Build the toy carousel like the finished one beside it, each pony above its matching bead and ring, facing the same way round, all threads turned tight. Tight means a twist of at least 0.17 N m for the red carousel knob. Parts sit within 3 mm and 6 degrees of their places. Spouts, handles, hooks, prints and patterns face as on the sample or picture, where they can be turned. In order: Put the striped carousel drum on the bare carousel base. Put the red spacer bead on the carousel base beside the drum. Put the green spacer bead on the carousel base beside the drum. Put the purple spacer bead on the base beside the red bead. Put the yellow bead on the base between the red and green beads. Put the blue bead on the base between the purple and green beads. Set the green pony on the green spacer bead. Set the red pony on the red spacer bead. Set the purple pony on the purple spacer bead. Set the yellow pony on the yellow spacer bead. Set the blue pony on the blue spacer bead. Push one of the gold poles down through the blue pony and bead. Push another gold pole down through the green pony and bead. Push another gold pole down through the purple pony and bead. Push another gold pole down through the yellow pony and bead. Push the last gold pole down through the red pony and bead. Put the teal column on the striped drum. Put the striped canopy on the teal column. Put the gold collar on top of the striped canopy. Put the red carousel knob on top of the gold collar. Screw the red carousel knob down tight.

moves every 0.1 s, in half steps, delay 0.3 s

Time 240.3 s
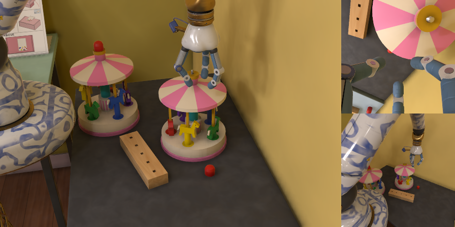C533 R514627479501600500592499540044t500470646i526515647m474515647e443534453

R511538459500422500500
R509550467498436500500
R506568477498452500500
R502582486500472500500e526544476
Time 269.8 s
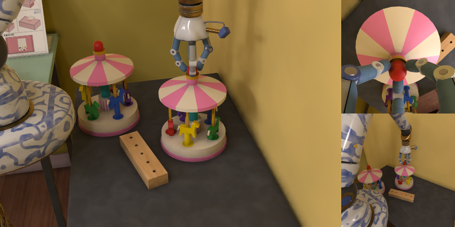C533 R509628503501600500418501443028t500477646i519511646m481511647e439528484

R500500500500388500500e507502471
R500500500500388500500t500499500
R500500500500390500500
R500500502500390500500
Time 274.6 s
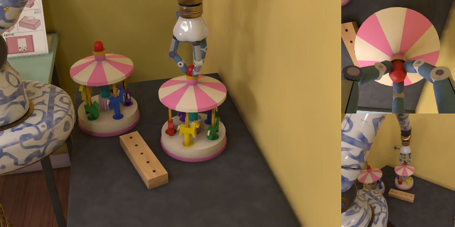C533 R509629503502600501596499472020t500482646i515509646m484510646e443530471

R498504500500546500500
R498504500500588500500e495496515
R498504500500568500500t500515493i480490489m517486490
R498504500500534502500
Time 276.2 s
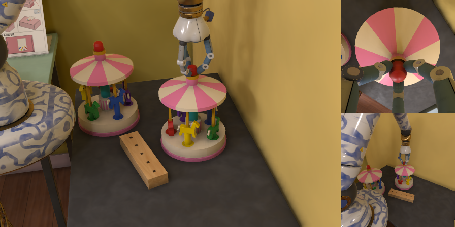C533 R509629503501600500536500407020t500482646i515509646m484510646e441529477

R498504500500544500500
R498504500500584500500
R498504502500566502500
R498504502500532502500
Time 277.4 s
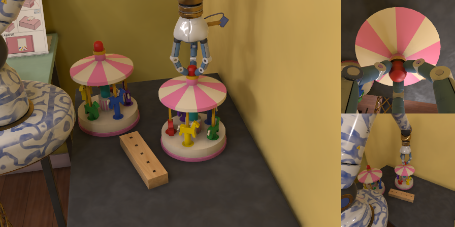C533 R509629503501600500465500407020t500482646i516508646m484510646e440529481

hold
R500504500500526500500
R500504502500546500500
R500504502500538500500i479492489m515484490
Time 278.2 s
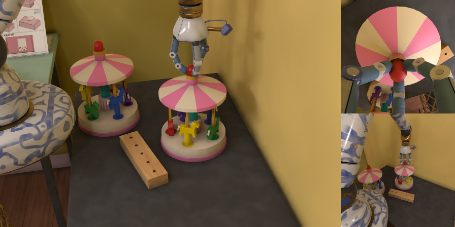C533 R509629503501600500425501434020t500482645i517507646m484507646e439529484

hold
R500504498500518502500i477493488m517492491
R500504498500532502500
R498504498500530500500
R498504498500520500500
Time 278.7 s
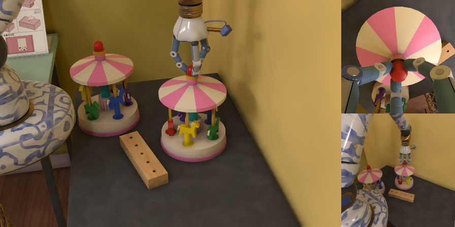C533 R509629503501600500422501437020t500482645i517507646m484505646e439529484

R498504498500510502500
Ri475496488m516490491
hold
hold
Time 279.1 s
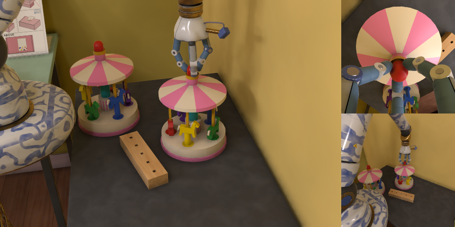C533 R509629503501600500412501453020t500482645i518506646m485508646e439529486

R498504498500500500500i477494488m516491491
R498502498t500507497i489497495m508496496
Rt500499500i500499500m501500500
R498500498t500499500i501500500m499500500
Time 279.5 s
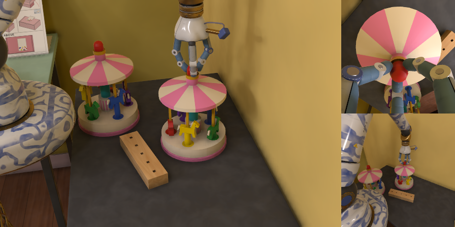C533 R509629503501600500411500454020t500482645i518507646m484507646e439529486

Rt500498500i501501500m499501500
R498498498t500499500i501502500m499501500
R498498500500492500500t500498500i502502500m498502500
R500498500500452500500t500493500i506505500m494505500
R500498500500408500500t500491500i505505500
R500498500500390500500t500494500i503505500
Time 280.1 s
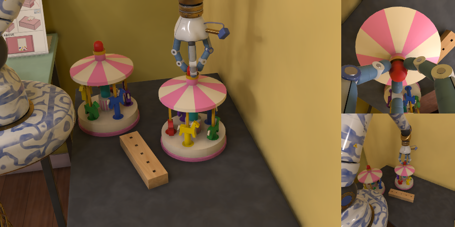C533 R509628503501600500412500453026t500478646i520508646m482509647e439529485

R500500500500388500500t500499501m498502500e507500471
R500500500500386500500
R500500498502386500500i497499500m503499500
R498500500502388500500t500505500i496498500m504498500
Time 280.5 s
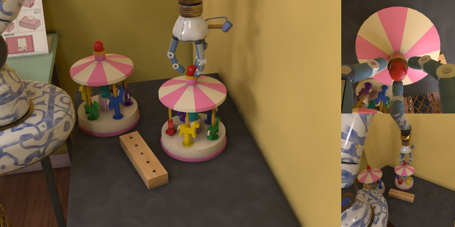C533 R509628503501600499461500408040t500471646i524513647m476513647e440529481

R500498500500396500500t500506500i496498500m504498500
R500498500500434500500i496498500m504498500
R500500500t500505500i496498500m504498500
Rt500505500i496498500m504498500
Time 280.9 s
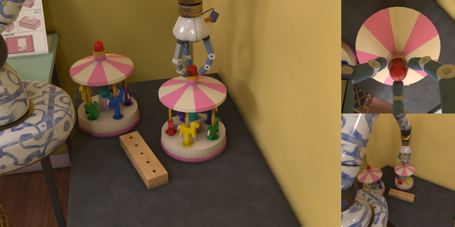C533 R509628503501600500536500407036t500473647i522513647m478513647e441529476

Rt500505500i496498500m504497500
R500500500500500500500t500505500i498499500m504497500
Rt500506497i492495496m508496496
R500500500500506500500t500512494i484491491m516492491
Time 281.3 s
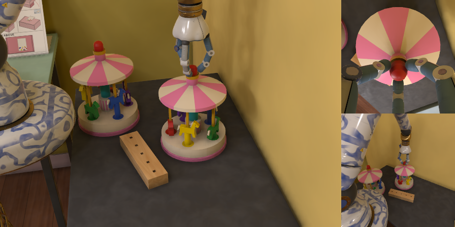C533 R509628503501600500561500421024t500481647i518510647m482510647e441529475

R500502500500536500500t500517490i478487486m522488486
R500502500500564500500
R502502500500552500500t500516492i478489487m519488488
R502502498500528500500i476492488m516486489
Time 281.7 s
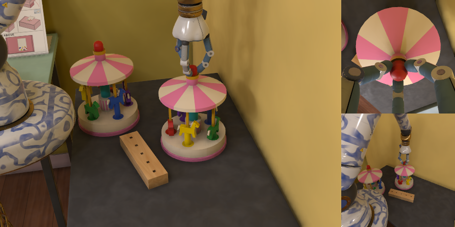C533 R509628503501600500551500414021t500482646i517509646m485510646e441529476

Ri476494488m515484489
hold
hold
R498500498500518500500i476497488m515483488e502502498
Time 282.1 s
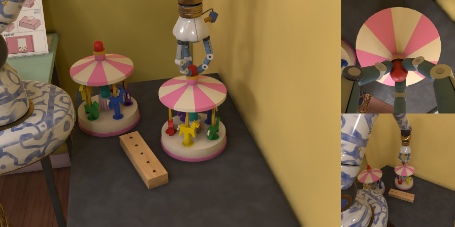C533 R509628503501600501528500404020t500482646i518505646m487512646e441529477

R498500498500532500500
R498500498500528502500i476498488m515481488
R498500500500520502500
R498500500500512500500i475500488m513478488
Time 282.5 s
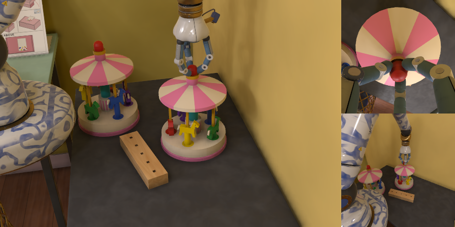C533 R509628503501600501516500401020t500482646i518504645m487512645e441529477

hold
Ri474502489m513477488
hold
R498500500498502500500t501515492i474503488m512476487
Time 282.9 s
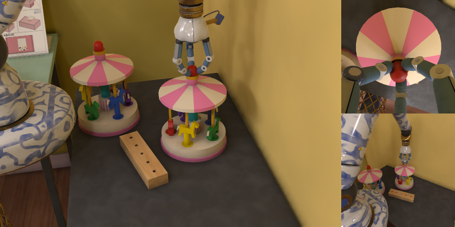C533 R509629503501600500507500400020t500483646i517504645m487513646e441529478

R498500500500514500500
R498500500500524500500t501515492i474503488m513476487
R496500499500524500500
R498500502500518500500
R498500502500510500500
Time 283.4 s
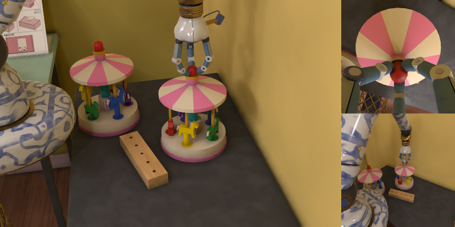C533 R509629503501600500500500400019t500484645i516506645m484511646e441529479

Rt501514493i476503489m518479486
hold
hold
Rt500507497i489498496m511490495
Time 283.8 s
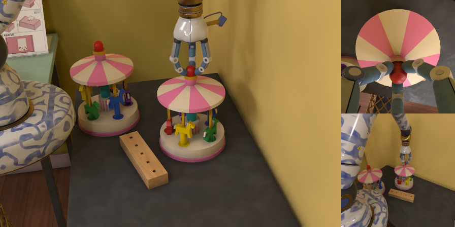C533 R509629503501600500490500400020t500484645i514507645m481509646e440529480

Rt500499500i500499500m501500500
Ri501500500m499500500
Rt500499500i501501500m498500500
R500500500500502500500t500499499i501502499m498500499
R500500500t500498500i502502500m498501500
Rt500491500i506506500m495503499
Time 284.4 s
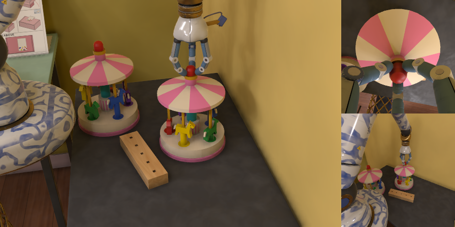C533 R509629503501600500490500401023t500482646i517507646m480511647e440529479

Rt500492501i507505501m496503500
Rt500493501i505504501m498502500
Ri503502501
hold
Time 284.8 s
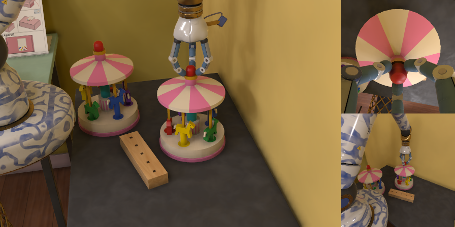C533 R509629503501600500489500401032t500477646i520511645m477512646e440529480

hold
R500484500t500494500i505503500m496503500
R500466500t500488500i510506500m491506500
R500448502t500486500i513508500m488507500
R499438506500498500500
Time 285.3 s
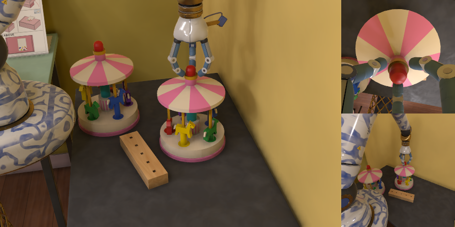C533 R509629503501600500489500401039t500472646i524513646m475514647e440529480

R495446519500492500500t500495500
R492462539500484500500
R490488563500476502500
R487510581500468502500
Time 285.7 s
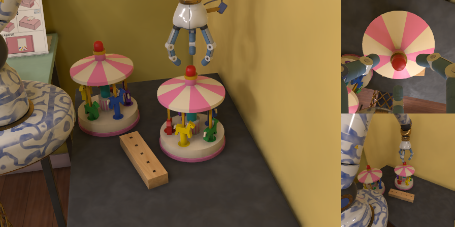C533 R509617504501600500490500400067t500458647i536521647m464520647e436526480

R483524592500462500500
R480530600500460500500e521520532
R479534602500460500500e525526534
R482534600502460500500
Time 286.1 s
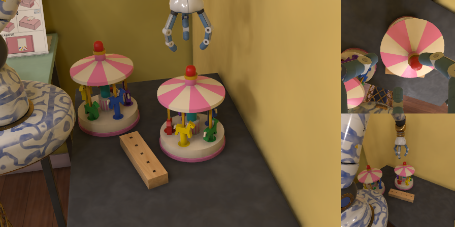C533 R506615519501600500511500401069t500457647i537522646m463521647e437528485

R481532602502460500500
R482532600502462500500
R483532594502464500500
R484528587502466498500
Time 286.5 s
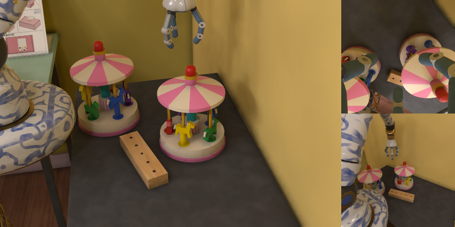C533 R502623541500600500541500409069t500457647i537522646m463521647e443534495

R487520569502472498500
R490514547500480500500
R494508523
R499502508
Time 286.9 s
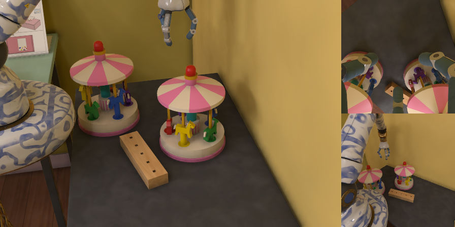C533 R498629562500600500564500423069t500457647i537522646m463521647e446543505

R500498500502500498500
hold
hold
hold
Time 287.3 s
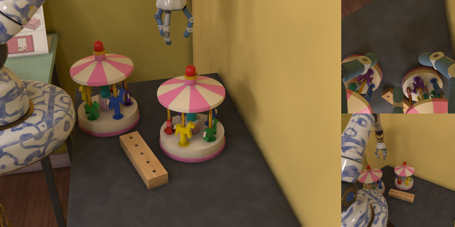C533 R497631567500600500569500428069t500457647i537522646m463521647e446545507

hold
hold
hold
hold
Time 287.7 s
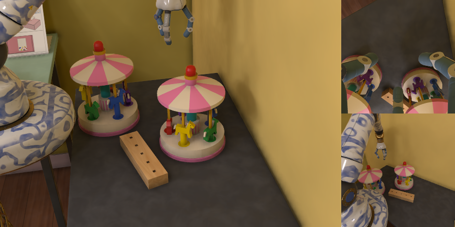C533 R497631567501600501569500428069t500457647i537522646m463521647e446544507

hold
hold
hold
hold
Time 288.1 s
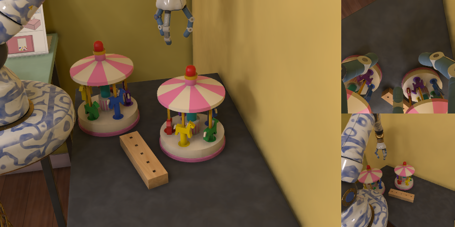C533 R497631566501600501569500428069t500457647i537522646m463521647e446544507

hold
hold
hold
hold
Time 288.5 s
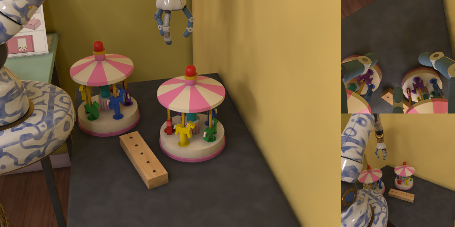C533 R497631566501600501569500428069t500457647i537522646m463521647e446544507

done
